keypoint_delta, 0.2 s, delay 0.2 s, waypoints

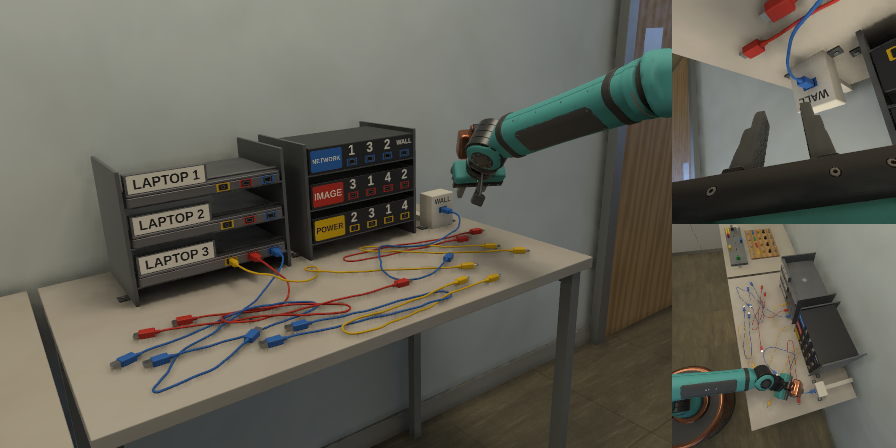R 305 351 1343, -2 64 76, -100 0 -2, 34. Camera 471, -1 30 96, 100 5 0

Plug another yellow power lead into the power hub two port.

R444511466605500429626500496
